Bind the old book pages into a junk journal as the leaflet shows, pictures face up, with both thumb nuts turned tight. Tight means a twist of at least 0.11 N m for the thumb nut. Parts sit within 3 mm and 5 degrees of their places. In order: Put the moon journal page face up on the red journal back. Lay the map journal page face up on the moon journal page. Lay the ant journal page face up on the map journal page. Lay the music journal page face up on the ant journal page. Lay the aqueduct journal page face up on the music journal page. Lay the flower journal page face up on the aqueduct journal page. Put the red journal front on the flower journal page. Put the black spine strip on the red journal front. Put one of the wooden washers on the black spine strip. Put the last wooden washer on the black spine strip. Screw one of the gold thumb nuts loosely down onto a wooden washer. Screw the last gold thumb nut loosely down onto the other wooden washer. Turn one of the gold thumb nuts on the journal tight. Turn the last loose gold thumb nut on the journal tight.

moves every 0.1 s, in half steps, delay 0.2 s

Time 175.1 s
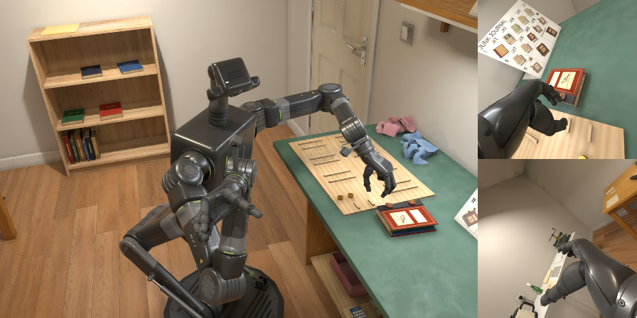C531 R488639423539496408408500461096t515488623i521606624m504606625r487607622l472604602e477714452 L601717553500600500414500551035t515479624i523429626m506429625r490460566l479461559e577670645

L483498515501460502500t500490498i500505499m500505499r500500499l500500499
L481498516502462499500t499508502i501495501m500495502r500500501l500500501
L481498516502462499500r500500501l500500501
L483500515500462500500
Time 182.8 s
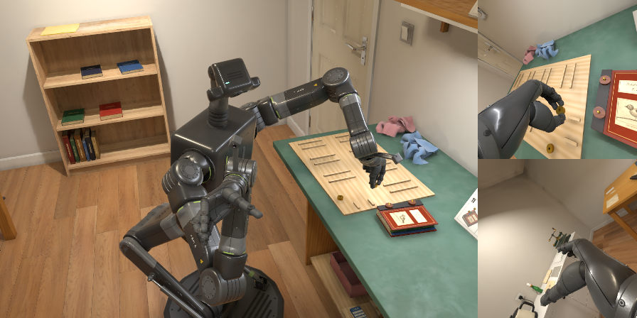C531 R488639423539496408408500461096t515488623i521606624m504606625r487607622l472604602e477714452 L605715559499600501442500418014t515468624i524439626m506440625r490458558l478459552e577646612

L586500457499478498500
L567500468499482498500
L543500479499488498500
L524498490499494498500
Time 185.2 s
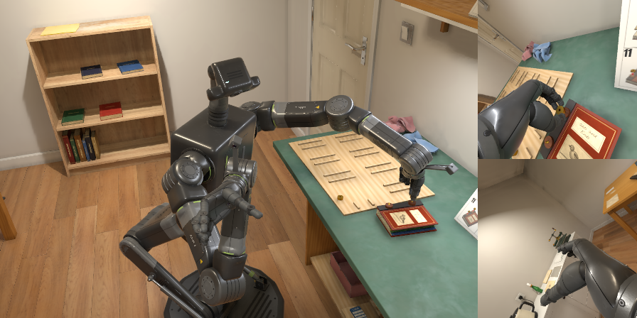C531 R488639422539496408408500461096t515488623i521606624m504606625r487607622l472604602e477714452 L631719546500600500462500408014t515468624i524439626m506440625r490458558l478459552e575660586

L499508503
L498504501
Lt501495499i499505498
hold
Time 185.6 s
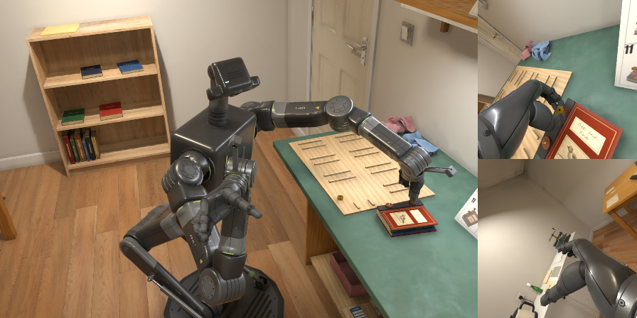C531 R488639422539496408408500461096t515488623i521606624m504606625r487607622l472604602e477714452 L631721546500600500462500408014t515468624i524439626m506440625r490458558l478459552e575660586

hold
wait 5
L498496501500524500500
L498496501500550500500
L499496503499576498500
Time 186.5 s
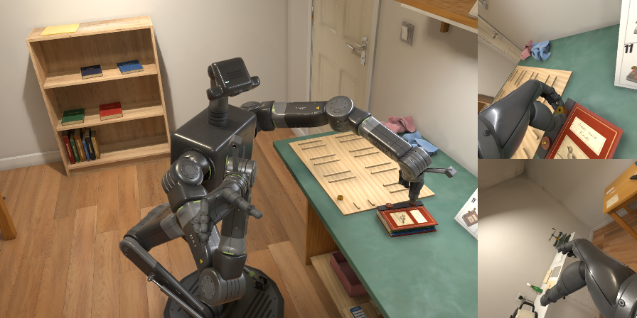C531 R488639422539496408408500461096t515488623i521606624m504606625r487607622l472604602e477714452 L631721546500600500462500408014t515468624i524440625m506440625r490458558l478459552e575660586

L500496504499594498500e518464589
L499496503500604500500t499494499i499504499m500501500
L499496503500608500500e509478599
L499496503500606500500
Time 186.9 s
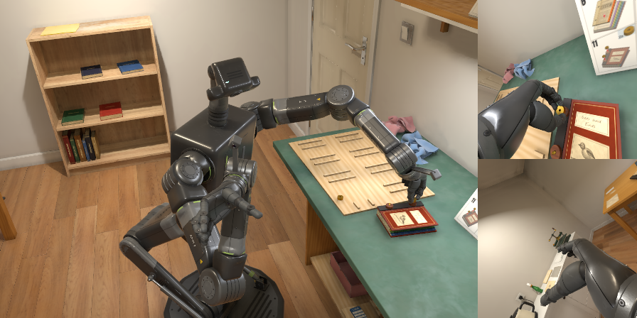C531 R488639422539496408408500461096t515488623i521606624m504606625r487607622l472604602e477714452 L631721546500600500424500435014t516469624i524440625m506441625r490458558l478459552e578654599

L499498503498606501500
L500498500498606501500e500514588
L500498500498602501500
L500496500499594498500
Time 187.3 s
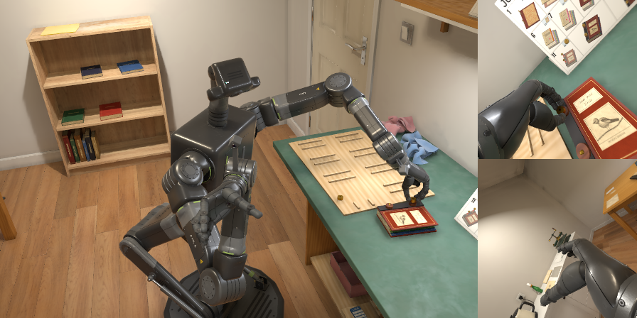C531 R488639423539496408408500460096t515488623i521606624m504606625r487607622l472604602e477714452 L631721546500600501401499515013t516468624i524439625m506440626r490458558l478459552e579653624

L501498502497584499500
L501498502498576501500
L500498500498576501500
L500496500499578498500e509562499
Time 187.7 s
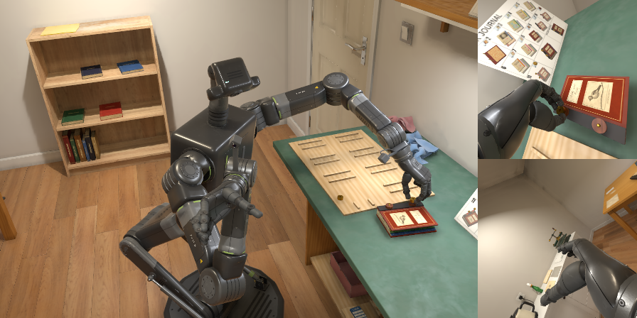C531 R488639423539496408408500460096t515488623i521606624m504606625r487607622l472604602e477714452 L631721546500600500429500570014t516468625i524440625m506440626r490458558l478459552e579660632

L498496501499582498500e512580481
L498498501500588500500e510584457
L497498502500592500500t498494498m500502499
L496498500500582500500
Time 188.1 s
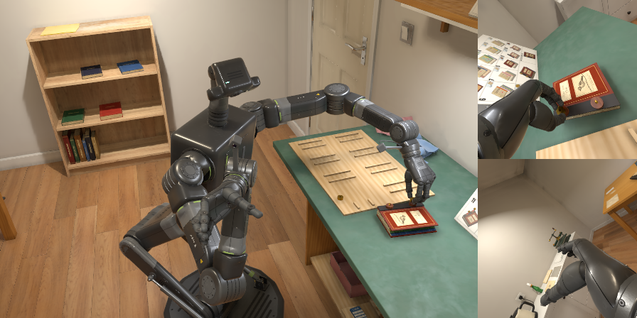C531 R488639423540496408408500460096t515488623i521606624m504606625r487607622l472604602e477714452 L631721545500600500469500595014t516468625i524440625m506440626r490458558l478459552e580669632

L496498500500564500500
L496498500500536500500
Lt500496499i500502499
L498496501t501498500i500501500m500501500
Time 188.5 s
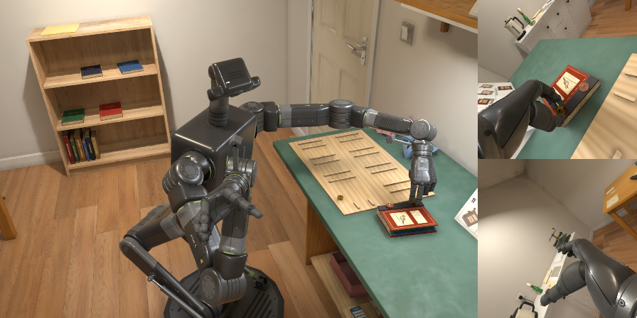C531 R489639423539496408408500461096t515488623i521606624m504606625r487607622l472604602e477714452 L631721546500600500524500597014t514468624i524440625m506440625r490458558l478459552e582677618

Lt501500500i500499500m500499500
Lt500501500i500498500m500498500
Lt500502500i500497500m500497500
Lt500502500i500497500m500497500
Lt500505500i500494500m500493500r500501502l500501501
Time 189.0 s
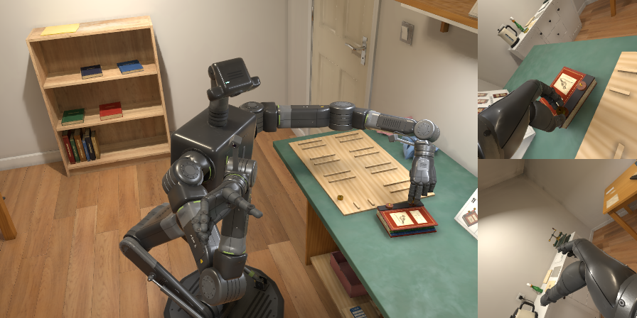C531 R488639423539496408408500461096t515488623i521606624m504606625r487607622l472604602e477714452 L631721545500600500530500596016t514470625i524439625m506439626r490458558l478459552e582677615

Lr500500502l500501504
Lt501503500i500496500m500496500r501503504l500501503
Lr500501505
Ll500500502
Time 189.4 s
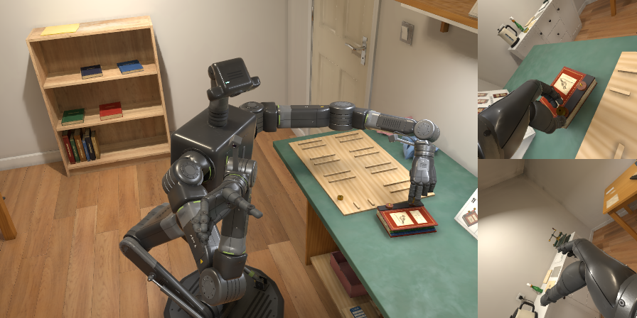C531 R488639423539496408408500461096t515488623i521606624m504606625r487607622l472604602e477714452 L631721545500600500529500596026t514474625i524434625m506433626r490459559l478460553e582677615

Lr500499504
Lr500500502
Lr500500502l501500502
hold
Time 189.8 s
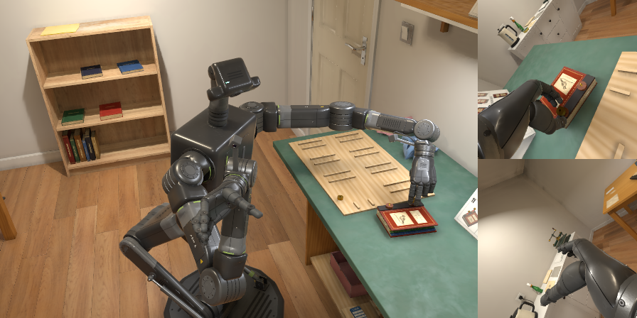C531 R488639423539496408408500461096t515488623i521606624m504606625r487607622l472604602e477714452 L631721545500600500529500596029t515475625i524432625m506431626r490460565l478460557e582677615

Li500499500
L495488503500496500500t500501500i500498500m500499500l500500501
L490474506500490500500t500500499i500499500m500500499
L482472508499480498500t500502500i500498500m500498500l500501501
L474484511499470498500t500501500
L468494512500462500500i500499500
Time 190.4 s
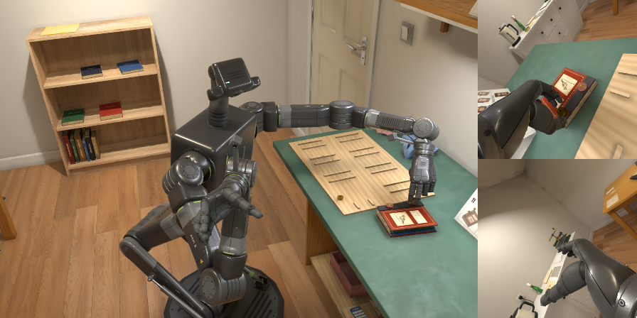C531 R488639423539496408408500461096t515488623i521606624m504606625r487607622l472604602e477714452 L631719546500600500526500596030t515475624i524431625m506431625r490460566l479460559e582676618

L468498512498460501500
L468498512498460501500
L468498512498460501500
L466496513500460500500
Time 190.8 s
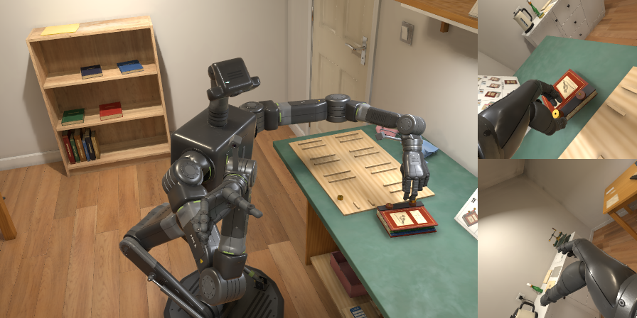C531 R488639423539496408408500461096t515488623i521606624m504606625r487607622l472604602e477714452 L625717548500600500503500600032t515477624i524430625m506430625r490460566l478461559e581676632

L466496513500460500500e488480542
L468496512500458500500
L468498512500458500500
L468500512498460501500
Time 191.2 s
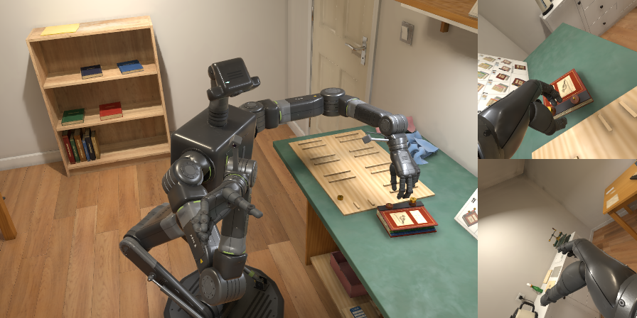C531 R488639423539496408408500461096t515488623i521606624m504606625r487607622l472604602e477714452 L618717550501600500471500596032t515477624i524430625m506429625r490460566l478461559e577672644

L467498510498460501500
L468498512501460502500
L467496510500458500500
L466498513500458500500
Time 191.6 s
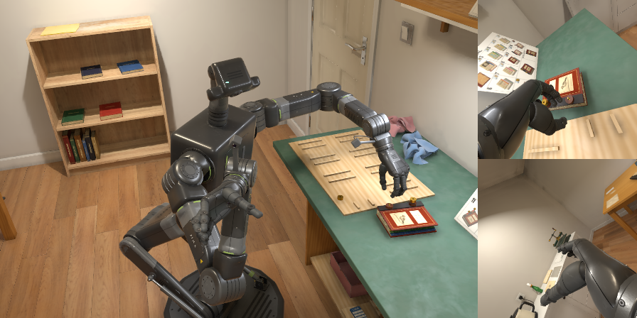C531 R488639423539496408408500461096t515488623i521606624m504606625r487607622l472604602e477714452 L612717552500600500448501585032t515477624i524430625m506429625r490460566l478461559e575671648

L466500513500460500500
L468502512501460502500
L467502510501460502500e504490491
L467502510500460500500
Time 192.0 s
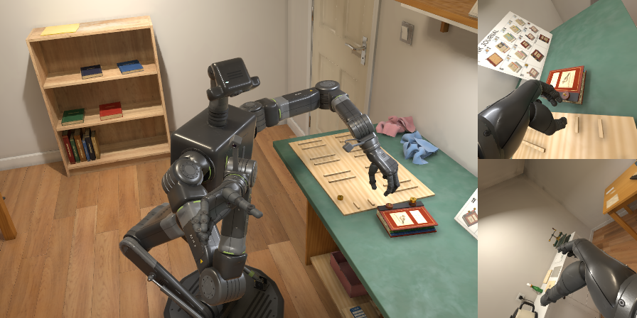C531 R488639423539496408408500461096t515488623i521606624m504606625r487607622l472604602e477714452 L606717554501600500426501567032t515477624i524430625m506429625r490460566l478461559e575670650

L468502512500458500500
L468504512500458500500
L468504512500460500500
L468504512500460500500
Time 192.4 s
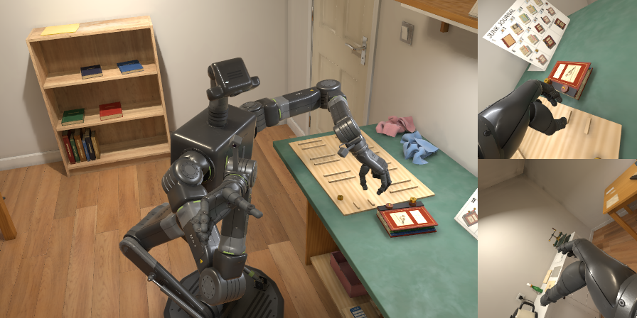C531 R488639423539496408408500461096t515488623i521606624m504606625r487607622l472604602e477714452 L598718557500600500408500540032t515477624i524430625m506429625r490460566l478461559e576669646

L468504512501460502500
L467504510501460502500e511492463
L465504511501460502500
L468502512502460499500
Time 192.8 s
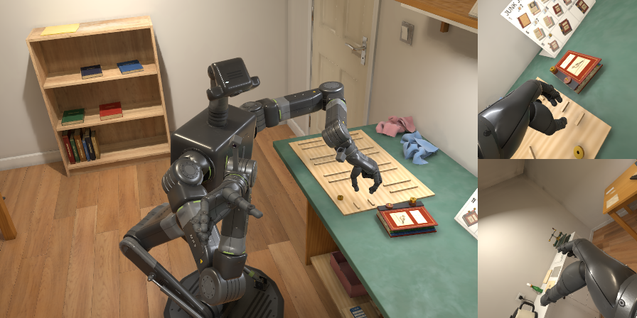C531 R488639423539496408408500461096t515488623i521606624m504606625r487607622l472604602e477714452 L593719559500600499401500516032t515477624i524430625m506429625r490460566l478461559e578669642

L468502512502458499500e510494457
L468504512500458500500e507478461
L466504513500460500500e504462459
L466504513501460502500e501456458
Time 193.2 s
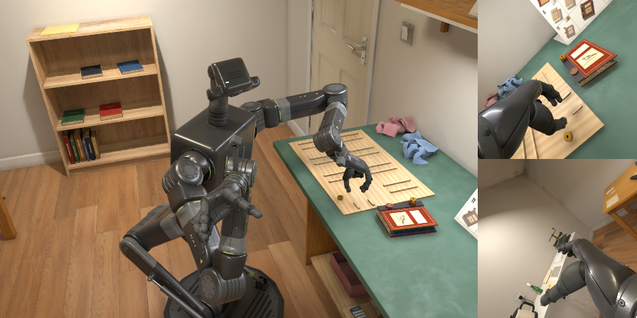C531 R488639423539496408408500461096t515488623i521606624m504606625r487607622l472604602e477714452 L586720561501600500401500488032t515477624i524430625m506429625r490460566l478461559e580668635

L468502512501460502500e498454457
L469502511500460500500e496456458
L470504513500460500500e496464461
L474502511500468500500e495472468
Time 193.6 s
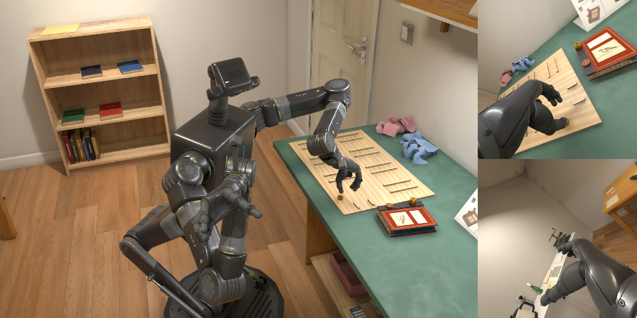C531 R488639423539496408408500461096t515488623i521606624m504606625r487607622l472604602e477714452 L579722563500600500410500457032t515477624i524430625m506429625r490460566l478461559e580658624

L480502509501476502500e496480477
L487500505501486502500e497484488
L495498503500492500500e496486489
L497498502500496500500e498488497
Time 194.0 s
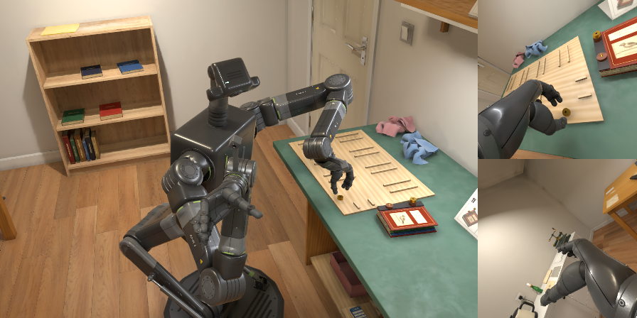C531 R488639422539496408408500461096t515488623i521606624m504606625r487607622l472604602e477714452 L574723565500600500421500439032t515477624i524430625m506429625r490460566l478461559e579653619

Le498492497
hold
hold
hold
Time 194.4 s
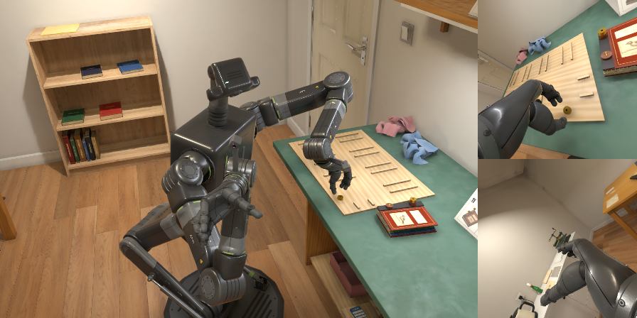C531 R488639423539496408408500461096t515488623i521606624m504606625r487607622l472604602e477714452 L574723565500600500422500437032t515477624i524430625m506429625r490460566l478461559e579651619

hold
hold
L501500502
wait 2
L499498503
hold
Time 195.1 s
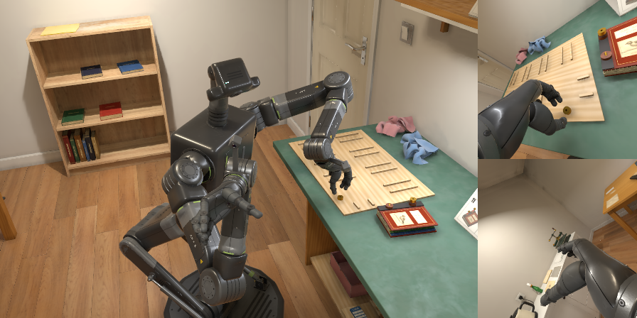C531 R488639423539496408408500461096t515488623i521606624m504606625r487607622l472604602e477714452 L574723565500600500422500437032t515477624i524430625m506429625r490460566l478461559e579651619

hold
L505508504e498492501
L509520507e497488499
L509526507e499494498
L503526505
L501524502
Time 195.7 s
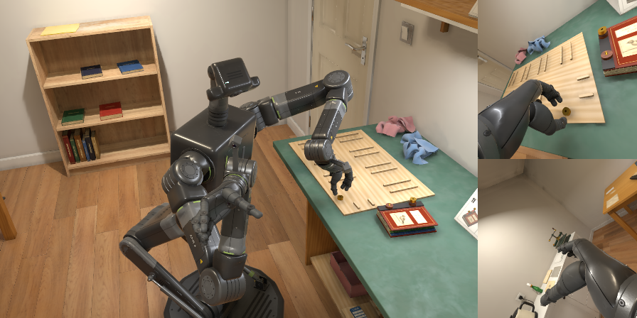C531 R488639423539496408408500461096t515488623i521606624m504606625r487607622l472604602e477714452 L575725566500600500422500437032t515477624i524430625m506429625r490460566l478461559e578650619

L499520503
L499514503
hold
L498502501
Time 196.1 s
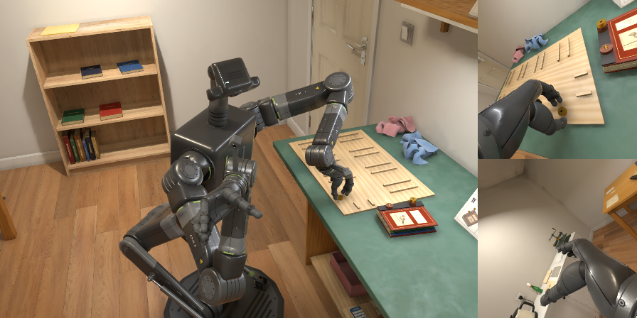C531 R488639423539496408408500461096t515488623i521606624m504606625r487607622l472604602e477714452 L576730566500600500422500437032t515477624i524430625m506429625r490460566l478461559e579652617

hold
Lt500495500i500504500m500505500
hold
Lt500495500i500504500m500506500
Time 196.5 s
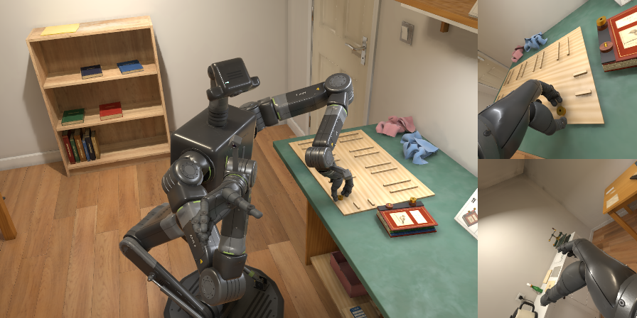C531 R488639423539496408408500461096t515488623i521606624m504606625r487607622l472604602e477714452 L576731566500600500422500437032t515476624i524430625m506430626r490460566l478461559e579653617

Lt500495500i500504500m500506500
Lt500496500i500504500m500506500
Lt500496500i500504500m500506500
Lt500495500i500505500m500506500
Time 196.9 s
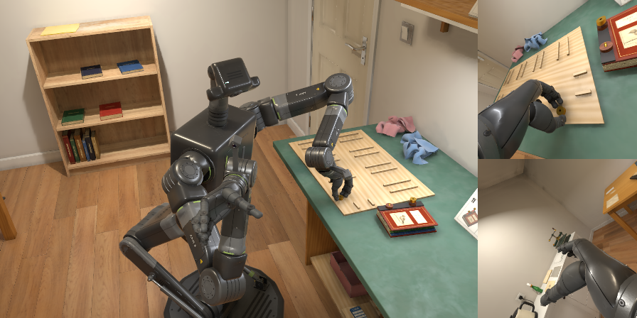C531 R488639423539496408408500461096t515488623i521606624m504606625r487607622l472604602e477714452 L576731566500600500422500437021t515471624i524434625m506436626r490460566l478461559e579653617

Lt500500499i500505500m500501499
Lt500498499i499500500m500502499
Lt501493498i499501499m500504498r500500499l500500499
L499496503t501491498r500500497l501500497
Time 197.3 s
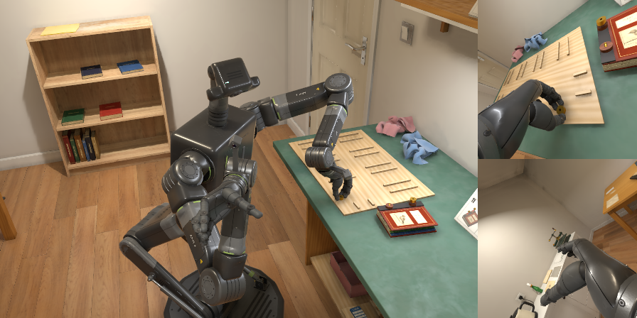C531 R488639423539496408408500461096t515488623i521606624m504606625r487607622l472604602e477714452 L576731566500600500422500437014t515469625i524439626m506441626r490460566l478461559e579653617

Lt501493499m500503499
Lt500495499r500500497
L498496501i500503500r500500497l500499498
L498492501t500494498i500503499
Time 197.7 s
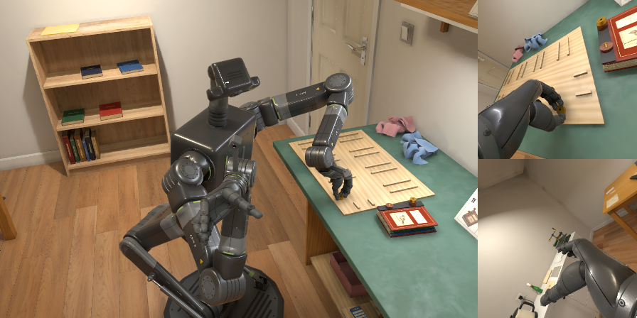C531 R488639423539496408408500461096t515488623i521606624m504606625r487607622l472604602e477714452 L576731566500600500422500437014t515468624i524437625m506441626r490460564l479461557e579652617

L498486501r500499498l500499498
L499478503r500499498
L499468503l500499499
L499470503r500499499
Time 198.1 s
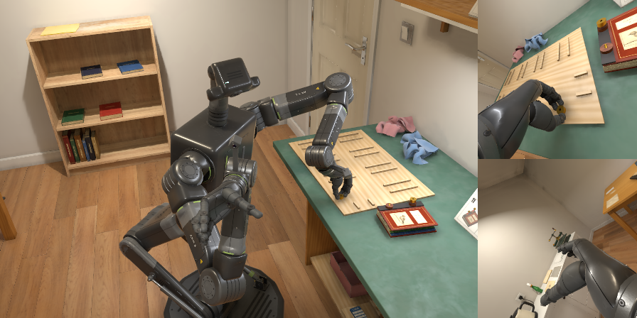C531 R488639423539496408408500461096t515488623i521606624m504606625r487607622l472604602e477714452 L576730566500600500422500437014t515468624i524438625m506441626r490460561l479460555e579652618

L498482501
hold
L500498500
hold
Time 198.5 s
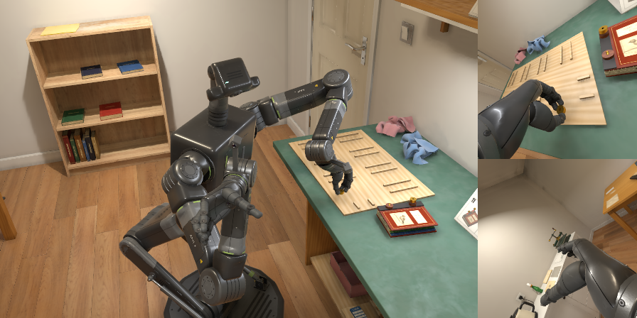C531 R488639423539496408408500461096t515488623i521606624m504606625r487607622l472604602e477714452 L576725566500600500422500437014t516468624i524438625m506441626r490459560l478459554e578649619

L503496501
L512480493
L528464481
L550450466500498500500e493478492
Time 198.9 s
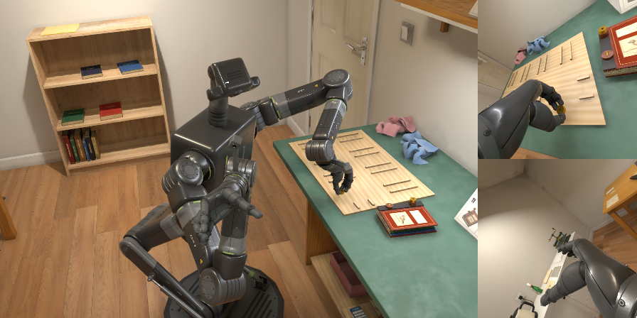C531 R488639423539496408408500461096t515488623i521606624m504606625r487607622l472604602e477714452 L576725566500600500422500437014t516468624i524438625m506441626r490459560l478459554e578649619

L569448455500494500500e488466475
L584462446499488498500e486466457
L590480440499484498500e491488438
L592492439499480498500t499494498m500504498r500499499l500500499e496508430
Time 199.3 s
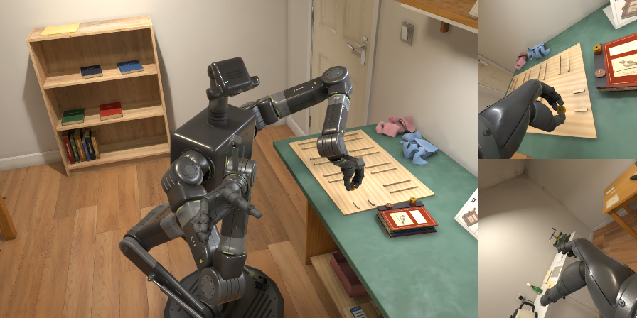C531 R488639423539496408408500461096t515488623i521606624m504606625r487607622l472604602e476714452 L588715558500600500424500435014t515468624i524438625m506441626r490459560l478459554e576643614

L588496441500480500500t499493498i499503499r500499498
L567496456499484498500
L542498473499490498500
L522498487l501500499
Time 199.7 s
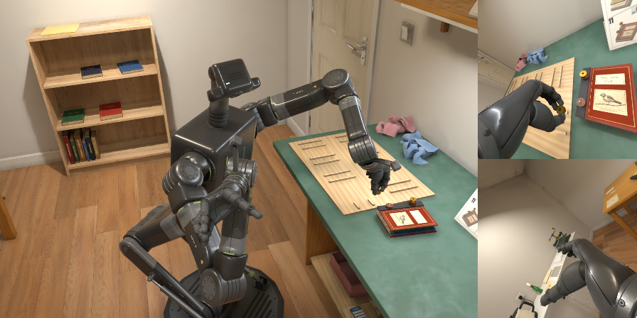C531 R489639422539496408408500461096t515488623i521606624m504606625r487607622l472604602e477714451 L604714547499600501432500426013t515468624i524438625m507441625r490458559l478459553e576645604

L513500495499498498500
L506500499
hold
hold
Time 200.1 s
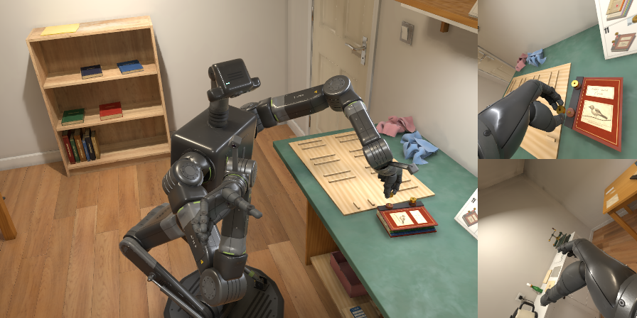C531 R488639422539496408408500461096t515488623i521606624m504606625r487607622l472604602e477714451 L611714543500600500436500423013t515468624i524438625m507441625r490458558l479459552e575647598

hold
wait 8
L498510501
L500522500
L500526500
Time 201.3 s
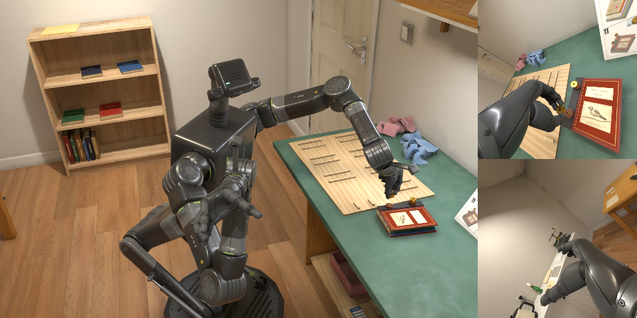C531 R488639422539496408408500461096t515488623i521606624m504606625r487607622l472604602e477714452 L611714543500600500436500423013t515468624i524438625m507441625r490458558l479459552e576648598

L498520501
L498514501
L498510501t501493498
L499510503
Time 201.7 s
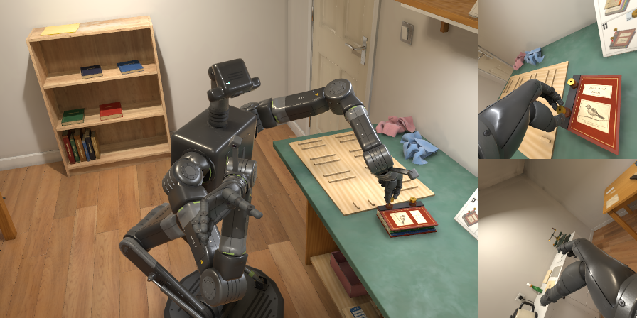C531 R488639422539496408408500461096t515488623i521606624m504606625r487607622l472604602e477714452 L611719543500600500436500423013t515468624i524438625m507441625r490458558l479459552e576650597

L499508503
L499506503
hold
hold
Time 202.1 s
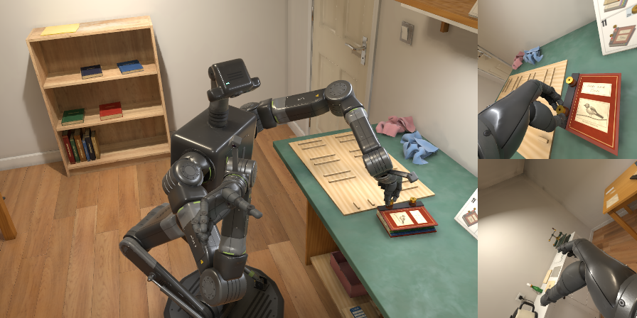C531 R488639422539496408408500461096t515488623i521606624m504606625r487607622l472604602e477714452 L611721543500600500436500423013t515468624i524438625m507441625r490458558l479459552e577651597

hold
L499500503
L498496504
L499492503
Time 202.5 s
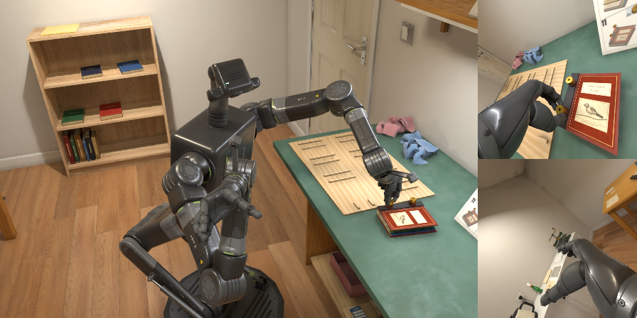C531 R488639422539496408408500461096t515488623i521606624m504606625r487607622l472604602e477714452 L611721543500600500436500423013t515468624i524438625m507442625r490458558l479459552e577651597

L499490503
L499492503
L498498504
hold
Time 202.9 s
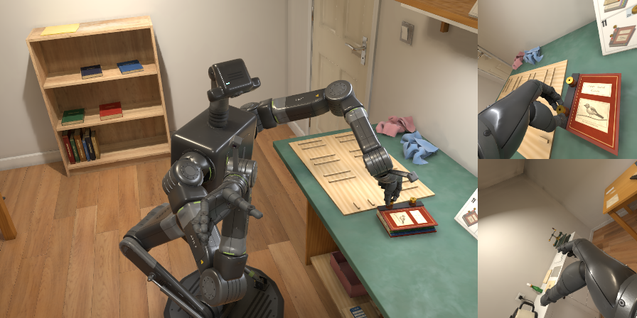C531 R488639422539496408408500461096t515488623i521606624m504606625r487607622l472604602e477714451 L611720543500600500436500423013t515468624i524438625m507441625r490458558l479459552e577651597

hold
hold
L498498501
L498500501
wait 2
